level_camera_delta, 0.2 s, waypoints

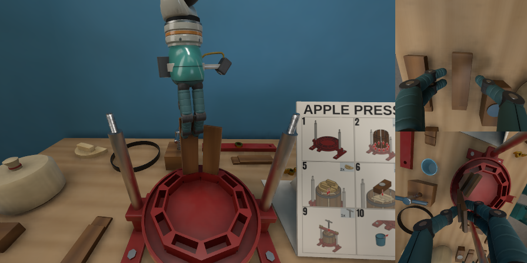R -18 133 263, 2 100 -6, 29 -6 -95, 7, tips 0 -12 144, 12 12 146, -12 12 146. L -506 315 79, 0 100 -1, 1 1 100, 53, tips 0 35 145, 12 -35 147, -12 -35 146. Base. Head 0 28. Camera 345, 0 47 88, 100 0 0

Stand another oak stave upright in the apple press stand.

R500503500500500500493t500529482i500475488m500477488 L500512500500500500500t500500500i500500500m500500500 B500500500
